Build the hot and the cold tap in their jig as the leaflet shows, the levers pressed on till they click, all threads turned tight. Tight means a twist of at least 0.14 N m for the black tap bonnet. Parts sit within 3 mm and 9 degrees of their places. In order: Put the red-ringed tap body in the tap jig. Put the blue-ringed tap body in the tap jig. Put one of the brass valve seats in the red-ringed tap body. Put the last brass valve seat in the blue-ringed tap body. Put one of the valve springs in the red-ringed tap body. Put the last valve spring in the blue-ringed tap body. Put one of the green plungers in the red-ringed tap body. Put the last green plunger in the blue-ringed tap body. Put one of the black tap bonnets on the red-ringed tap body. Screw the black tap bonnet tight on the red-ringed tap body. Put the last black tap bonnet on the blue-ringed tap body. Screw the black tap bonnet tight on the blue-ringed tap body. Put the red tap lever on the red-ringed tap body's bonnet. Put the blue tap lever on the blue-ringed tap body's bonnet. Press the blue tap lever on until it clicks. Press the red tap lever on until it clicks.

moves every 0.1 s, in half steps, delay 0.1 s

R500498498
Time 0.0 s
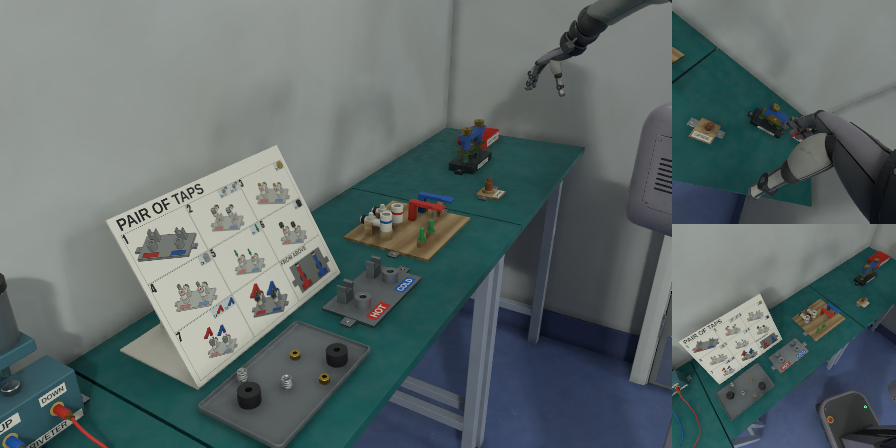C526 R631590628500600500441500581081t513490603i518589604m503590605r489590602e660521542

hold
Ri501500500r500491501
Rm501500500r500464495
Ri502500500m502500500r502446473
Rr502455456
Rr502478459
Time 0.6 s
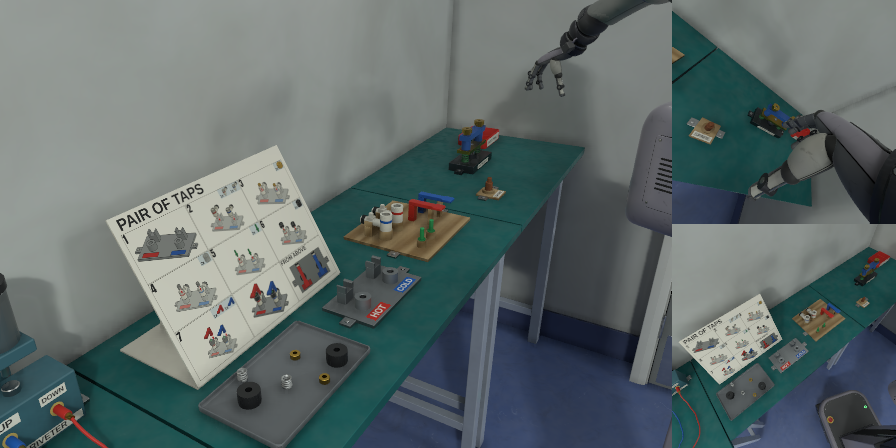C526 R631590628500600500441500581081t513490603i519589604m504590605r489555597e660521542

Rr501496477
hold
Rr500500497
R498500496
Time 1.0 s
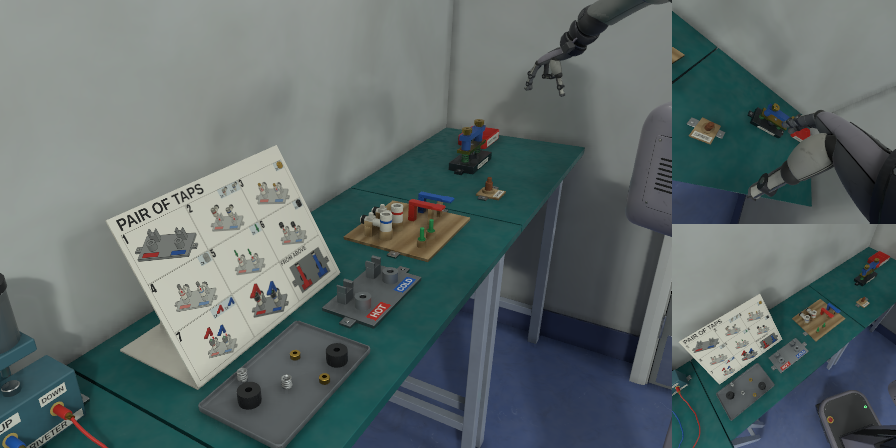C526 R631590628500600500441500581081t513489603i520589604m505590605r492533557e660521542

R493510490496496500500
R489526481490490501500
R482546467482484501500e524514522
R477562454474478504500e536522532
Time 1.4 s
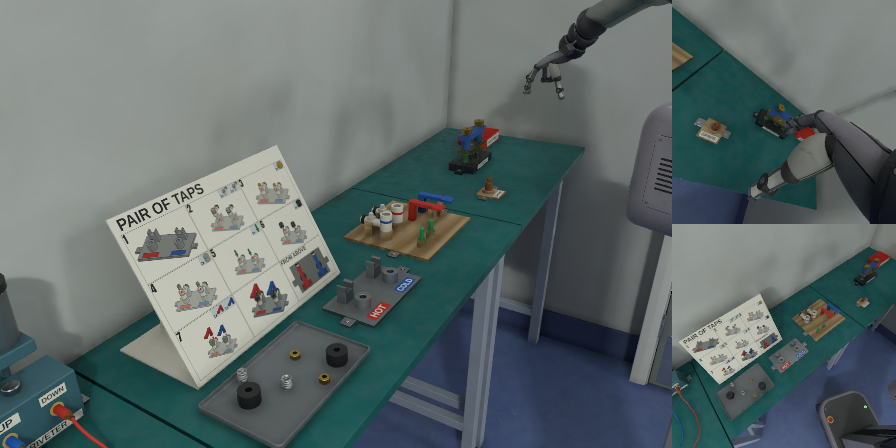C526 R629593626500600496438503578081t513489603i520589604m505590605r491533555e660522543

R470574438468470506500e547530539
R467576424467462508500e553540542
R464572412465456511500e563548544
R465562404465452515500e571558545
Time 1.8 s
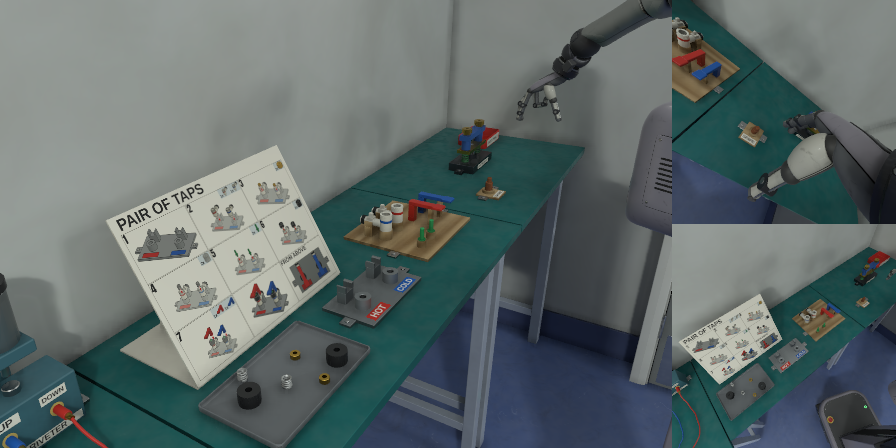C526 R624607614499597477424514563081t513489603i520589604m505590605r491533555e668526549

R469546404469448518500e579566543
R479528407473446520500e585574538
R490510418482448523500e592582530
R507496435492452525500e596588519
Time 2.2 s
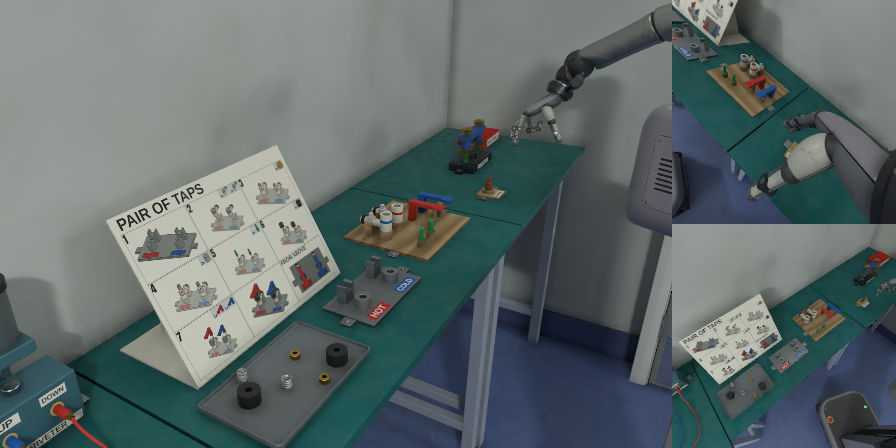C526 R619615597500591458406514532081t513489603i520589604m505590605r491533555e681538557

R525486454502458524500e599592507
R542478475510464523500e596594495
R560474494517472519500e593592483
R579474510525482516500e588588472
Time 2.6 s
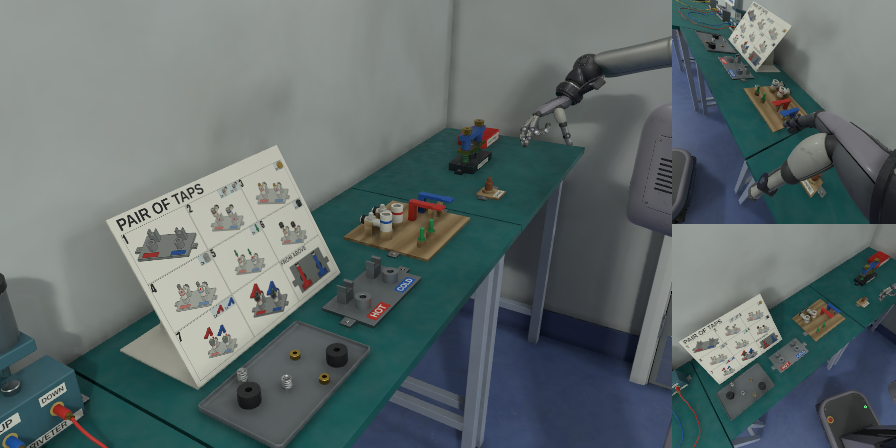C526 R624612589497591459400500506081t513489603i520589604m505590605r491533555e699554559

R594476523531492510500e585586460
R608480530532502506500e579578450
R619482534532510500500e570572445
R623484531530516494500e560564444
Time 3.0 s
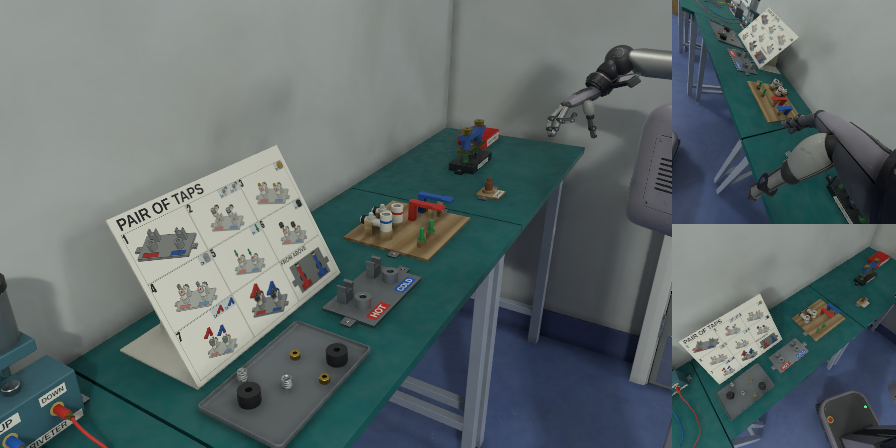C526 R641609594493597477400493501081t513489603i520589604m505590605r491533555e714569552

R620488526525518490500
R614490520523520488500e542546447
R601494515519520489500e535530451
R585494510515518489500
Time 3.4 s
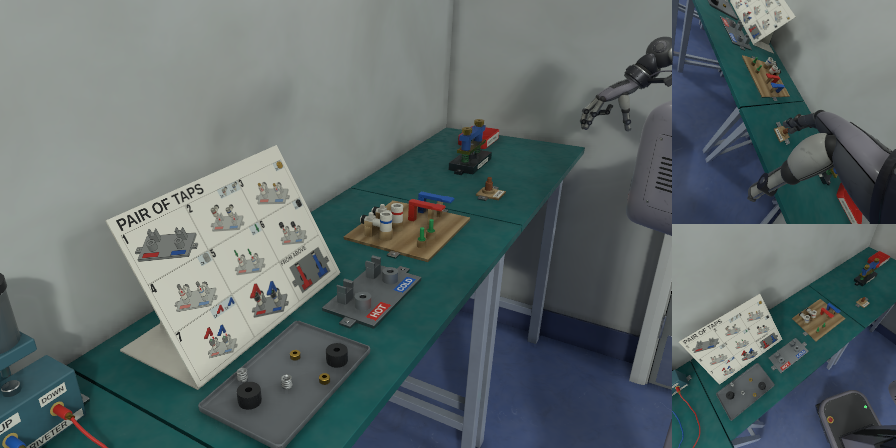C526 R663607600496600493401496512081t513489603i520589604m505590605r491533555e724581542

R563494506511514491500
R538494503
R516498501502504498500
hold
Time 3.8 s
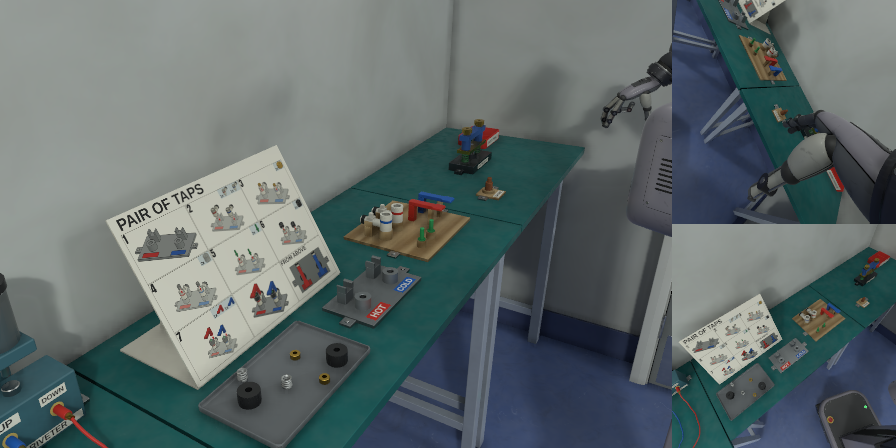C526 R674606601500600500402500520081t513489603i520589604m505590605r491533555e728584536

hold
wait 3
R496496498
hold
hold
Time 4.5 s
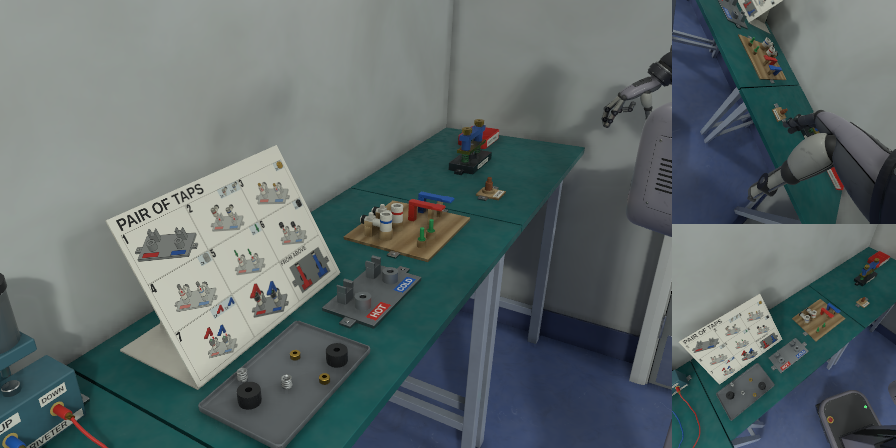C526 R674606601500600500402500520081t513489603i520589604m505590605r491533555e728584536

hold
hold
B502502506
B504506518
B507511531
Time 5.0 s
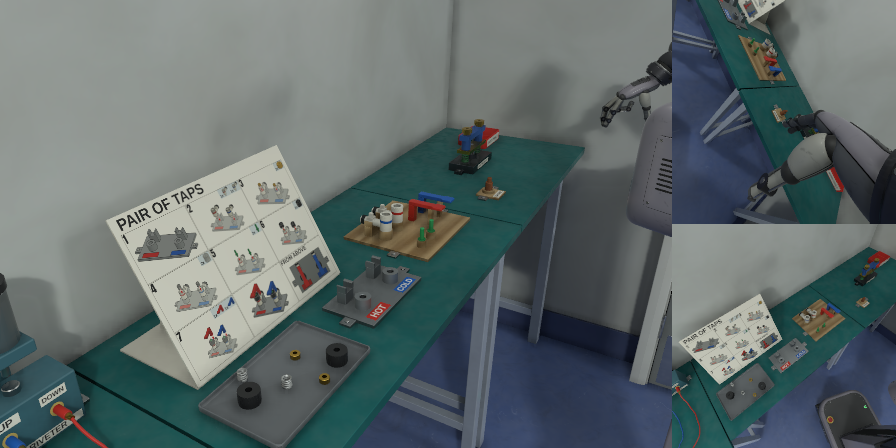C526 R672606601499600500402500519081t513489603i520589604m505590605r491533555e727584536

B510515542
B513519552
B515522561
B516525568
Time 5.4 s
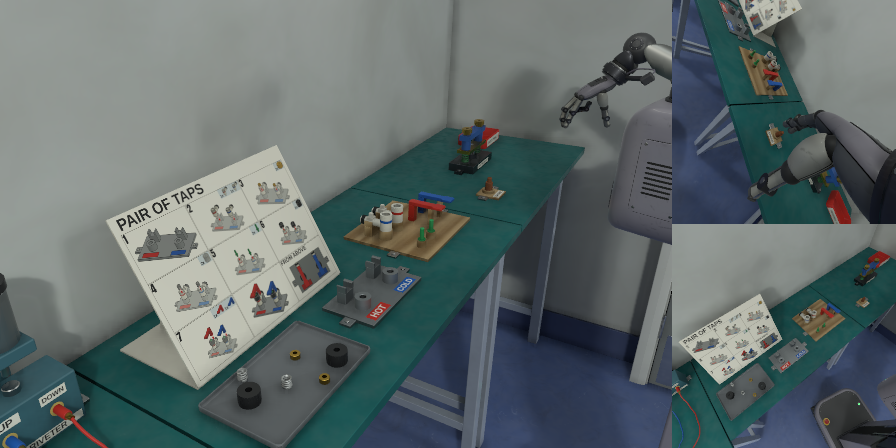C526 R645606603500600500400500505081t513489603i520589604m505590605r491533555e711584545

B516527573
B517528576
B517528577
B517527575
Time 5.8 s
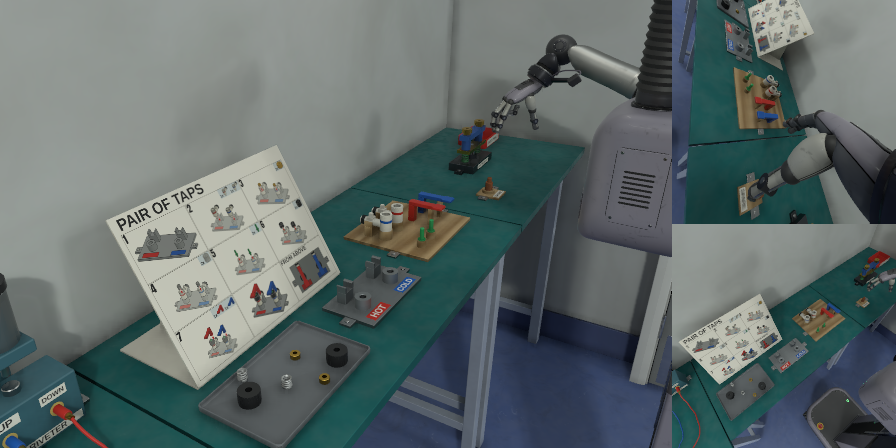C526 R600606597500600500401500483081t513489603i520589604m505590605r491533555e678584555

B516526572
B515524566
B514521559
B512517549
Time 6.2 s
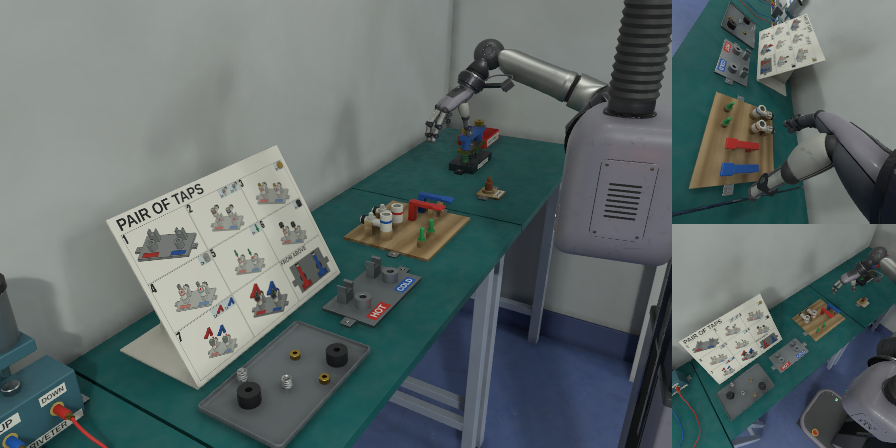C526 R559606583500600500407500463081t513489603i520589604m505590605r491533555e644584558

B509513539
B506510527
B503505514
hold
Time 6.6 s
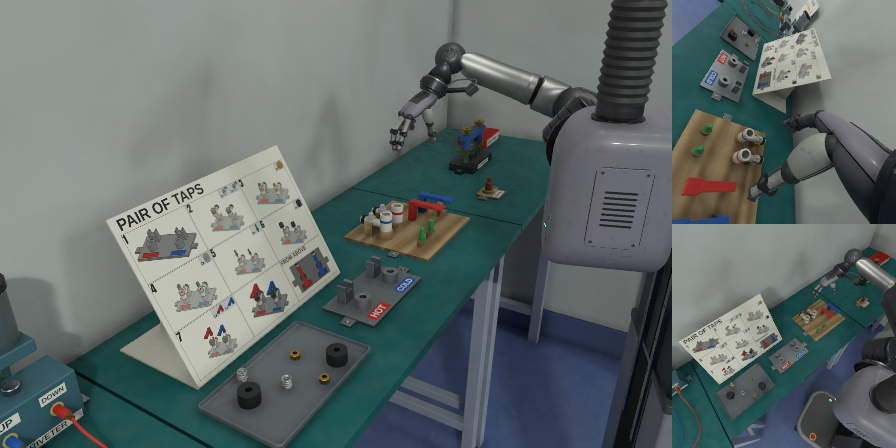C526 R541606573500600500412500453081t513489603i520589604m505590605r491533555e625584557

hold
hold
hold
hold
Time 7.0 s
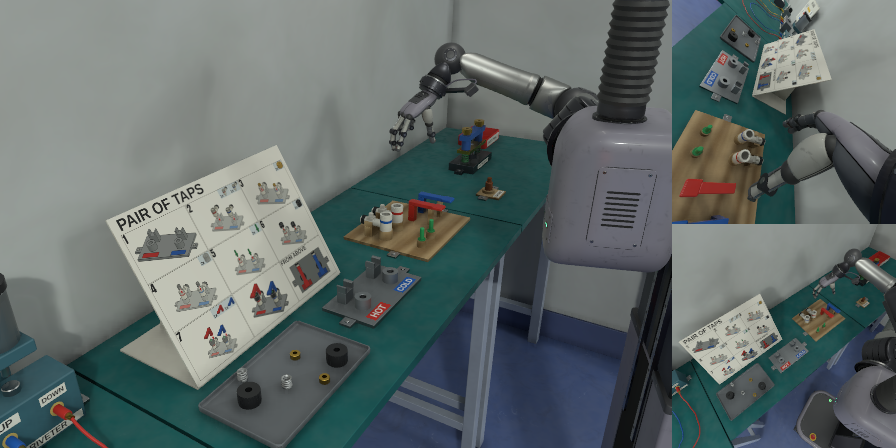C526 R541606573500600499412500453081t513489603i520589604m505590605r491533555e624584557

R492524497t500508501i500489501m500492500
R486552499t500512501i500485501m500488500
R478584500500502500500t500512501i500487500m500488500
R472602498t500512500i500489500m500488500
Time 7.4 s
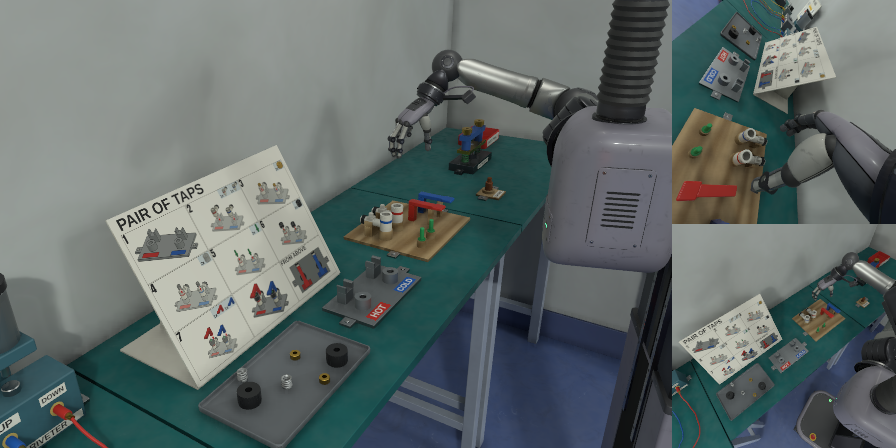C526 R539612573500600500412500453068t513498605i520577606m505581605r491533555e624584557

R468610496502502500500t500512500i500495500m500488500
R470606496502502500500t500506500i500495500m500493500
R476586498t500505500i500496500m500495500
R484564499t500506500
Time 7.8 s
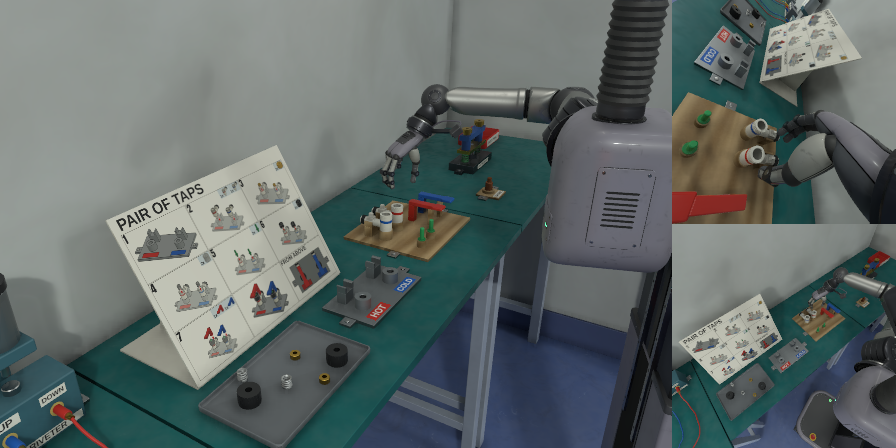C526 R534631572500600500411500454048t513509605i520569605m505569605r491533555e622584557

R490536499t502525495i499488498m500488497r500501498
Rt500507499i500496499m500496499r500501500
Rt500496500i500502500m500501500r500500501
Ri501506501
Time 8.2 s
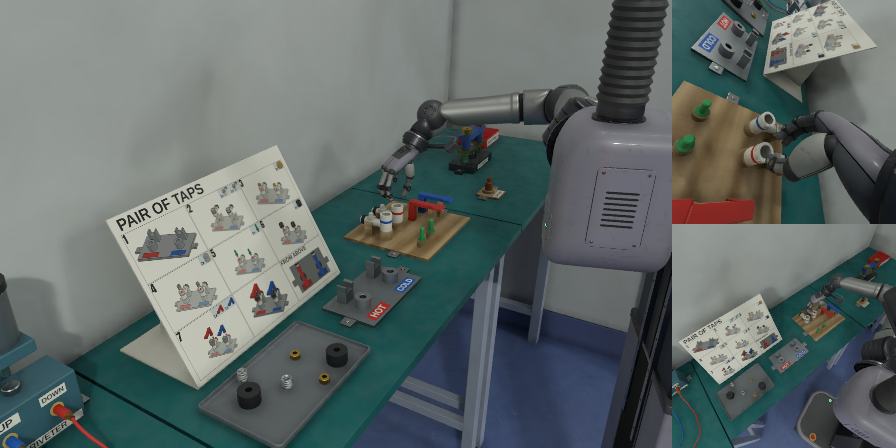C526 R532638573500600500411500455026t514523603i519561604m505562604r491534554e619583558

hold
hold
hold
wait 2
R498514494
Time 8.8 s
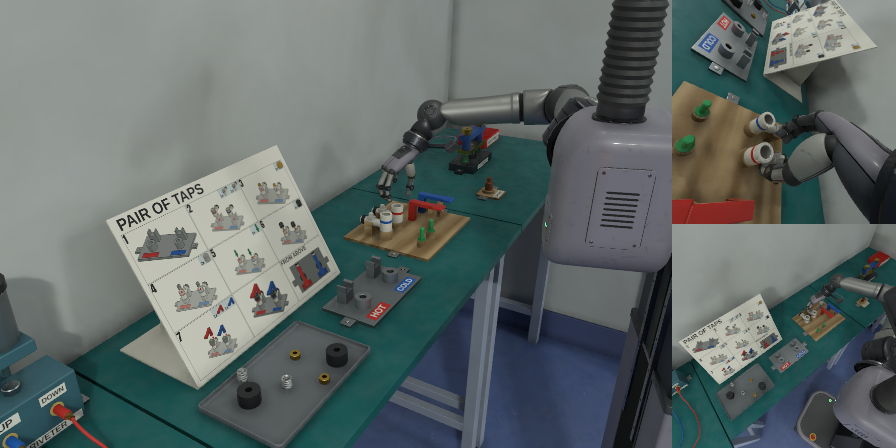C526 R532638573500600500411500455041t513513604i520566605m505567605r491533556e619583558

R495528492
R496538494
R496536496
R500524498
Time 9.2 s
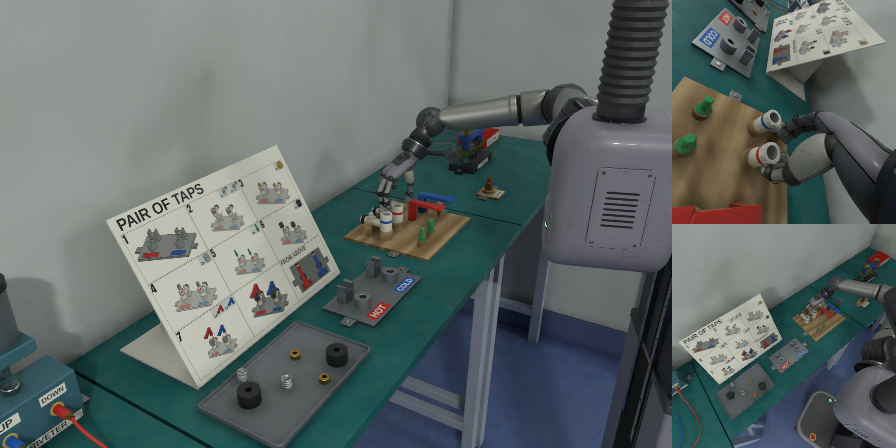C526 R532643572500600500411500455041t513513604i520566605m505567605r491533556e618582559

R500510498
hold
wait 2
Rt500505500i500495500m500496500
hold
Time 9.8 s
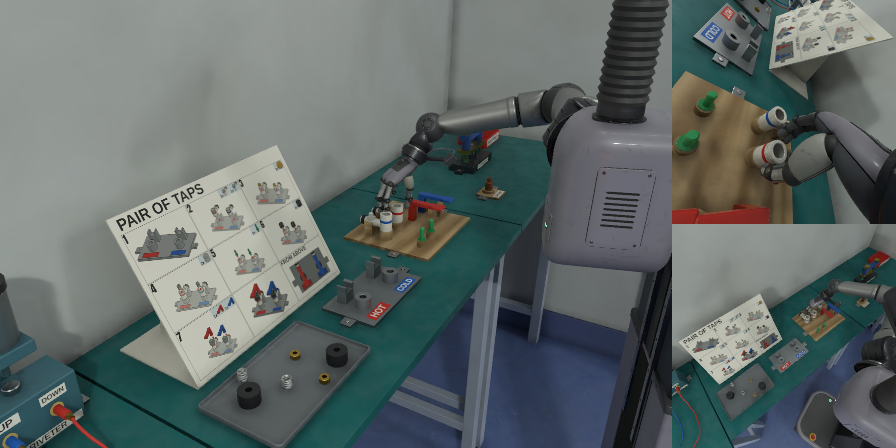C526 R532645572500600500411500455041t513513604i520566605m505567605r491533556e618582559

Rt500505500i500495500m500495500
Rt500504500i500495500m500496500
Rt500504500i500495500m500496500
Ri500495500m500496500
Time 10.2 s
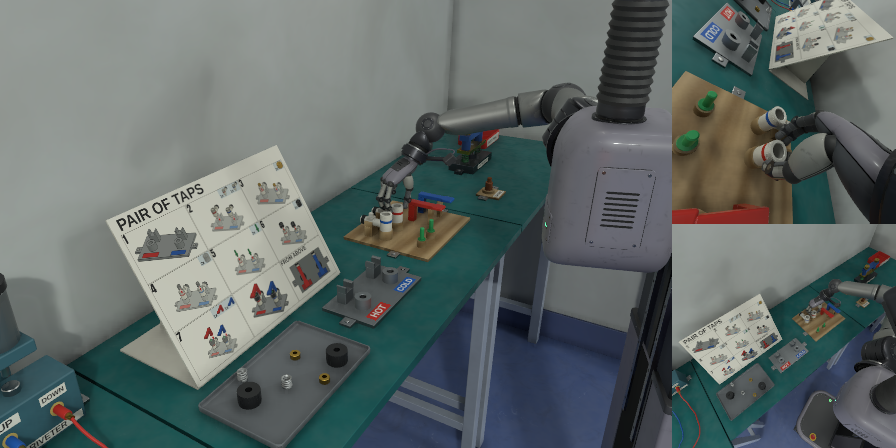C526 R532645572500600500411500455031t513518604i520561605m505561605r491533556e618582559

Rt500503500i500495500m500496500
Rt499504500i500495500m500496500
Rt500499500i499500500m500496500
Ri500501500m500496500
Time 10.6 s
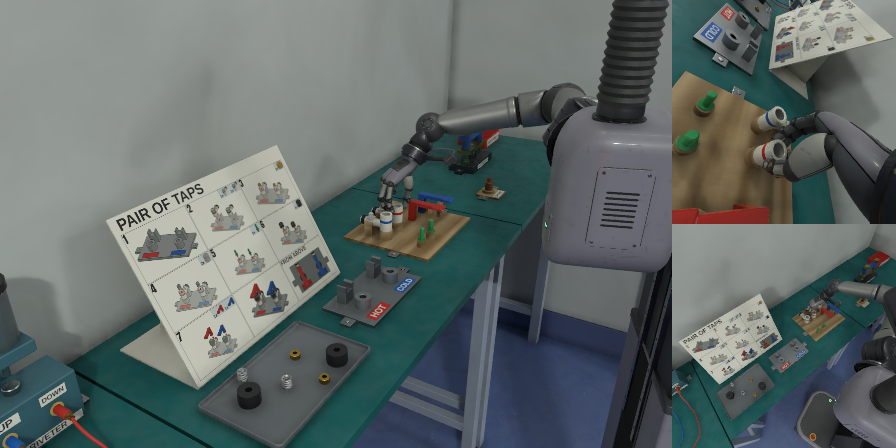C526 R532645572500600500411500455024t513520605i520556606m505557605r491533556e618582559

Rt500505499i499497499m500499500
Rt501514497i499493498m500497498r500500498
Rt501517496i499492498m500496498
Rt501514497r500500497
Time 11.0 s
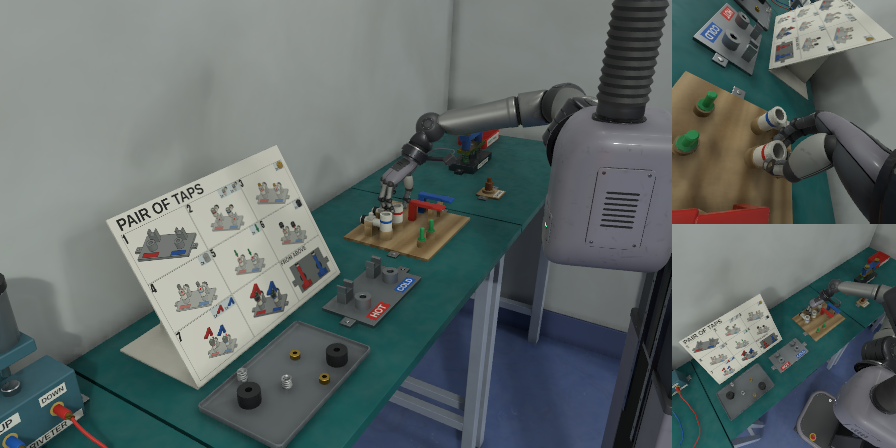C526 R532645572500600500411500455023t513520604i520555605m505556605r491534555e618582559

R500486498m500495498
R500462498t501513497i499492498r500500498
R495434488t501514496m500494498r500500498
R492414470r500500498
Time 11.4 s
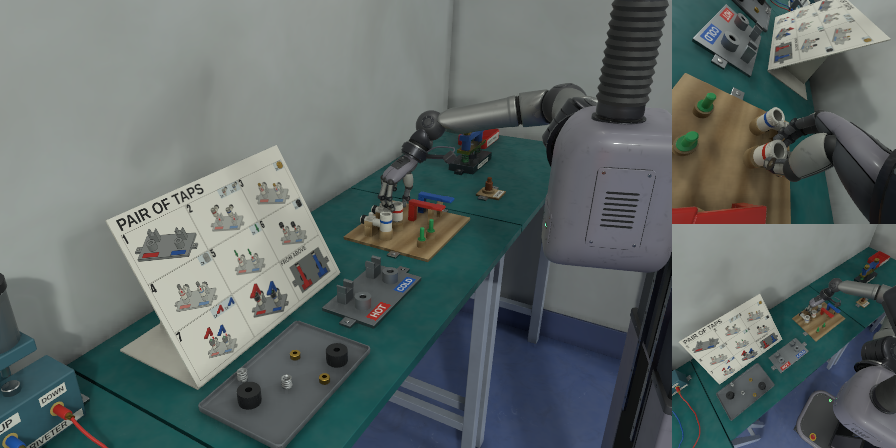C526 R532643572500600500411500455022t513521604i520555605m505556605r491534552e618582559

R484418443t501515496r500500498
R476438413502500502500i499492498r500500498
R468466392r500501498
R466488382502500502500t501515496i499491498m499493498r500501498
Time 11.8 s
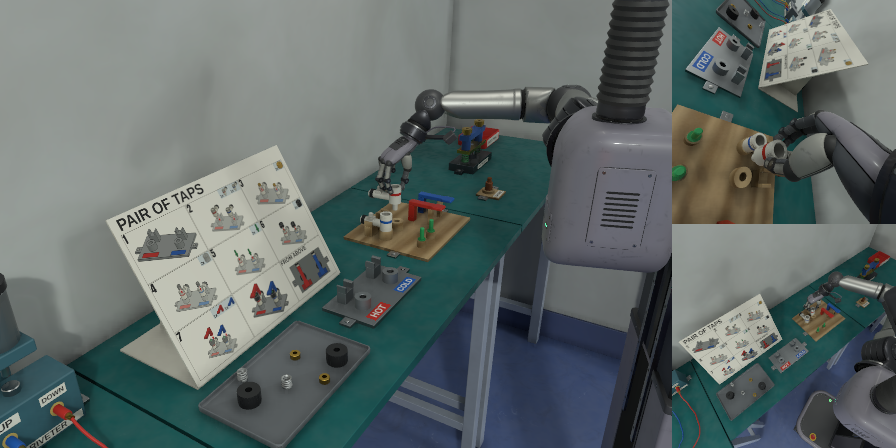C526 R529629563500600501411500455021t513522604i520555605m505556605r491534550e620583558

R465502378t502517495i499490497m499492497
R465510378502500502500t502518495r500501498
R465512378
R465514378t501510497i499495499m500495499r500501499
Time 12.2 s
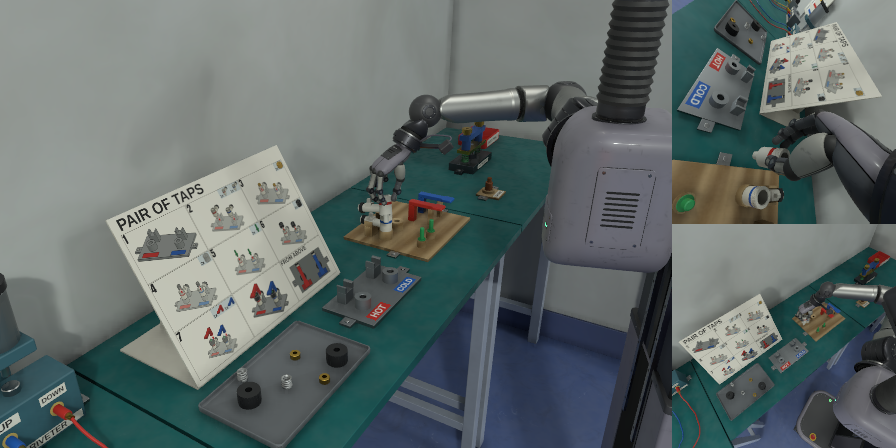C526 R523628542499600502411500455007t514531602i519548604m505552604r491535548e617581559

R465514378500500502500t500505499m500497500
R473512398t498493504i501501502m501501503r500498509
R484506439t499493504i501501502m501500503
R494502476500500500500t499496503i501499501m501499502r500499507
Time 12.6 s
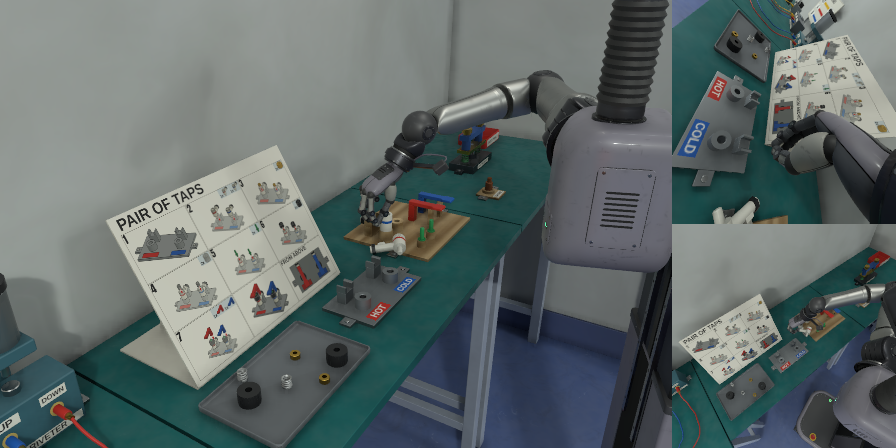C526 R517631521498600503411500455000t514537601i519546604m505547603r491535548e605575561

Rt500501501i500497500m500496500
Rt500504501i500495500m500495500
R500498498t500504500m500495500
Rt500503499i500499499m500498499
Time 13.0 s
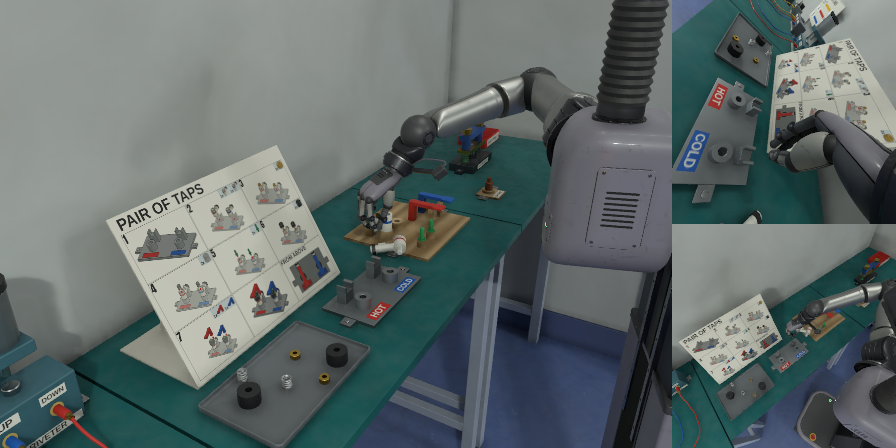C526 R516631519498600503411500455000t513534604i520544605m505545605r491534555e603574561

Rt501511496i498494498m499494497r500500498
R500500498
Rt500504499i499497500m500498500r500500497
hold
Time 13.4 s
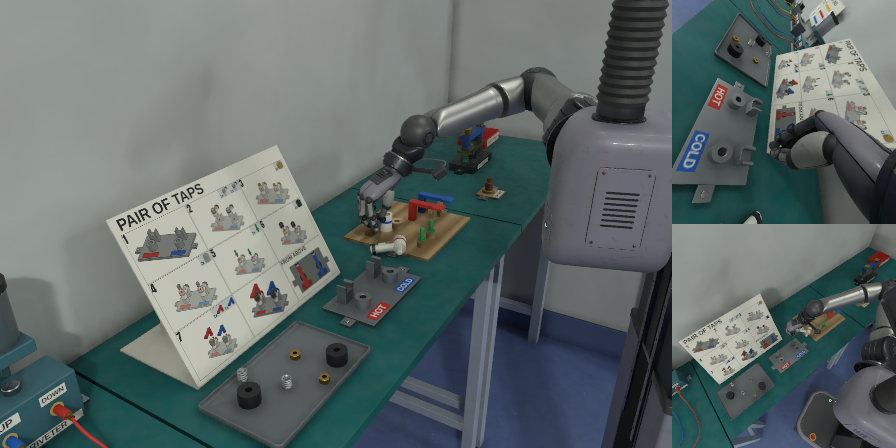C526 R516631518498600503411500455000t513537604i520542605m505542604r491534554e603574561

Ri500498499r500500498
Rt500498501i501506502m499496497
Rt500482503i501520503m498490485r501500500
Rt499467502i498538502m499489470r500500502
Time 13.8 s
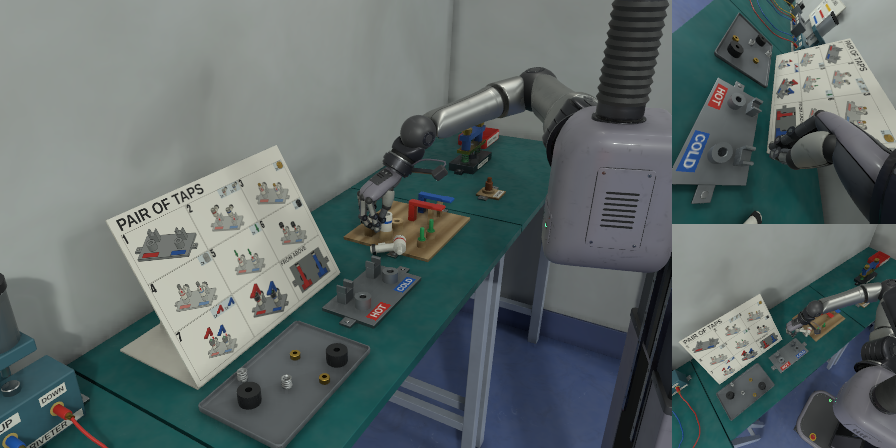C526 R516631518498600503411500455000t512535605i520542605m505542605r491534552e602574561

Rt499464499i494540498m500496463r500500503
Rt501473497i493530496r500500503
Rt501481496i495517496m501505486
Ri497509497
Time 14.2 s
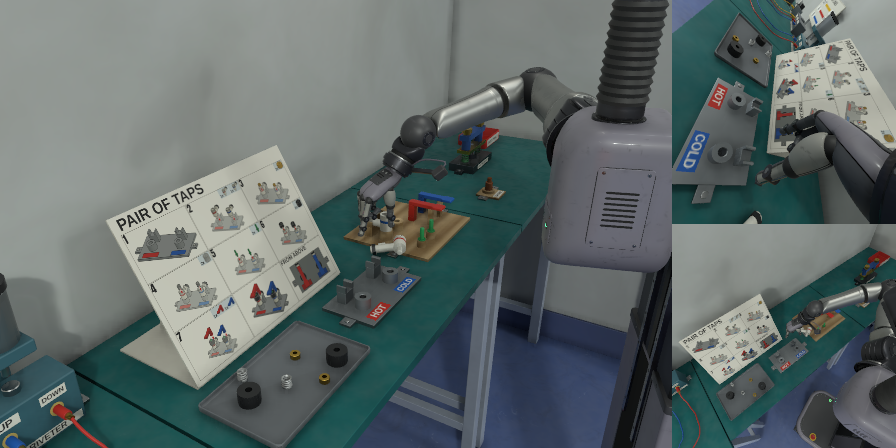C526 R516631518498600503411500455044t512500606i516580607m504533567r492534554e602574561

hold
Rm500501499
R500496500500502500500t500508501i500496501
R504482506500510496500t500511501i500489501
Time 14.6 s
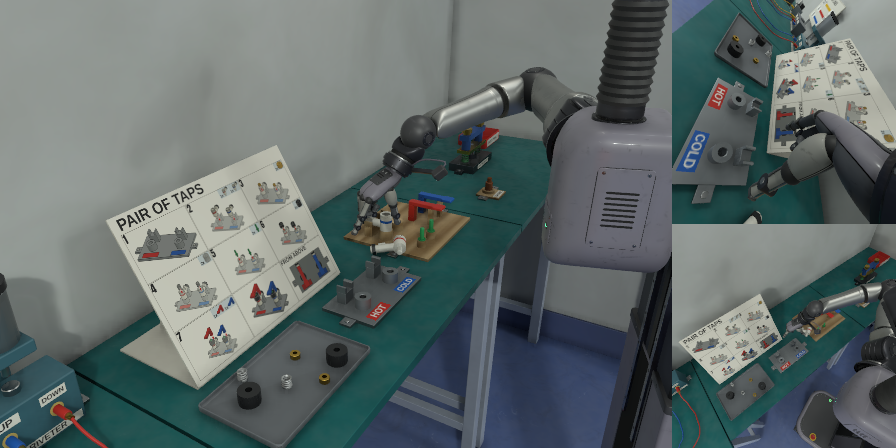C526 R516631518498600503411500455060t513490603i513589604m505536562r492534555e602574561

R509472515501520492500t500515501i500489501
R514474527501528490500t500512500i500487500
R521486541501532488500t500511500i500487500
R530492560499536486500t500512500i500487500
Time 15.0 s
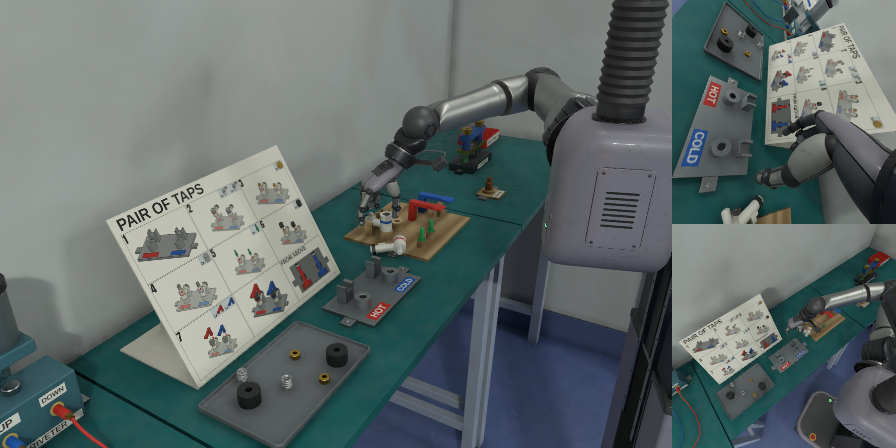C526 R518627522503600504406504466037t513506605i513574605m505537562r492534555e604574561

R539496575499540484500t500513500i500487500
R544500583499540484500t500510500i500488500
R542506581497538486500t500508500i500495500
R535516566497534488500t500503500i500495500
